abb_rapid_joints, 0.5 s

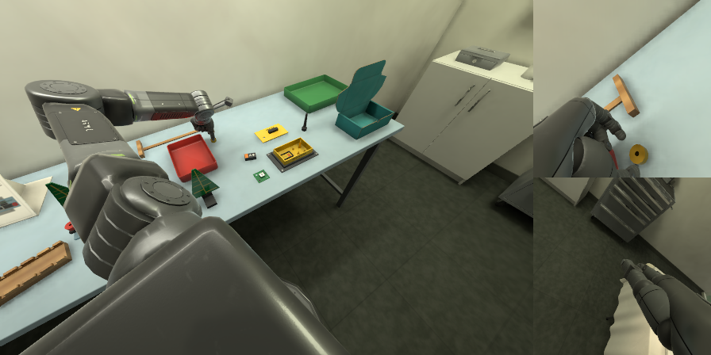R joints 82 100 -41 122 -96 100 -141, 296 -479 323, -8 -7 -99, 92 -39 -5, 30, tips 56 104 75, 27 143 97, 4 153 102, -18 144 97, -40 123 85. L joints 41 96 -62 91 53 -60 91, 332 690 42, 0 0 -100, -25 -97 0, 21, tips 15 -22 124, 15 -72 126, 6 -43 74, -10 -40 66, -21 -39 60. Torso joints 298. Base. Head 45 50. Camera 61 54 542, 43 45 -79, 70 -71 -2
T_ROB_R: MoveAbsJ [81.9,99.9,-41.3,121.5,-95.7,100.5,-140.5], vmax, fine, tool0;
T_ROB_R: g_MoveTo 29.6;
T_ROB_R: Set_thumb [55.6,103.9,74.6];
T_ROB_R: Set_index [26.6,143.5,97.2];
T_ROB_R: Set_middle [4.3,153.4,102.2];
T_ROB_R: Set_ring [-17.7,144.4,97.3];
T_ROB_R: Set_little [-39.7,123.0,85.0];
T_ROB_L: MoveAbsJ [40.7,96.2,-62.4,91.4,53.5,-60.1,90.6], vmax, fine, tool0;
T_ROB_L: g_MoveTo 21.0;
T_ROB_L: Set_thumb [15.1,-21.8,124.1];
T_ROB_L: Set_index [15.0,-72.3,125.6];
T_ROB_L: Set_middle [5.9,-43.4,73.7];
T_ROB_L: Set_ring [-9.8,-40.1,66.2];
T_ROB_L: Set_little [-21.4,-39.2,59.7];
Set_torso [297.6];
Set_base [0.0,0.0,0.0];
Set_head [44.7,50.4];

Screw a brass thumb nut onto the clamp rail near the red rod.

T_ROB_R: g_MoveTo 29.5;
T_ROB_R: Set_thumb [56.0,103.6,74.5];
T_ROB_R: Set_index [26.6,143.4,97.2];
T_ROB_R: Set_middle [4.3,153.4,102.3];
T_ROB_R: Set_ring [-17.6,144.4,97.4];
T_ROB_R: Set_little [-39.9,123.3,84.7];
T_ROB_L: MoveAbsJ [39.5,93.8,-63.5,89.7,51.5,-58.6,92.6], vmax, fine, tool0;
T_ROB_L: g_MoveTo 21.2;
T_ROB_L: Set_thumb [15.3,-21.5,124.1];
T_ROB_L: Set_index [14.7,-71.9,124.8];
T_ROB_L: Set_middle [5.8,-43.5,73.9];
T_ROB_L: Set_little [-21.2,-39.2,59.9];
Set_base [-0.1,0.0,0.0];
